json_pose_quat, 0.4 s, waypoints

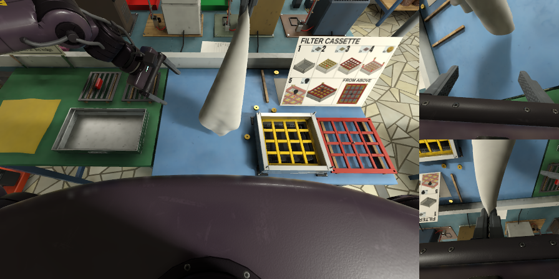R 495 -71 489, 34 1 -94, 0 100 1, 2. L 493 136 270, 18 -48 -86, -82 40 -40, 100. Base. Camera 117 2 668, 42 0 -91, 1 -100 0
{"right": {"position": [0.495, -0.071, 0.489], "rotation": [0.174, 0.001, 0.985, 0.003], "gripper": 0.002}, "left": {"position": [0.493, 0.136, 0.270], "rotation": [0.043, 0.477, -0.837, 0.264], "gripper": 0.100}, "base": [0.000, 0.000, 0.000]}

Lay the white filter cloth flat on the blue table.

{"right": {"position": [0.495, -0.071, 0.488], "rotation": [0.174, 0.001, 0.985, 0.002], "gripper": 0.000}, "left": {"position": [0.497, 0.179, 0.293], "rotation": [0.205, 0.595, -0.718, 0.299]}, "base": [0.000, 0.001, 0.000]}
